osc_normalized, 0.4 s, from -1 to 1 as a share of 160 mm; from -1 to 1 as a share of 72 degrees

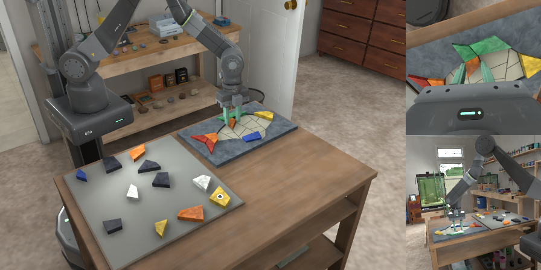R 504 351 29, 3 -1 -100, 27 96 0, 35. Base. Camera 1300 -426 719, -65 52 -56, 64 77 -3

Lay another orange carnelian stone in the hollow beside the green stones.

[-0.001, 0.000, -0.003, 0.000, 0.000, 0.000, -0.28, 0.000, 0.000, 0.000]
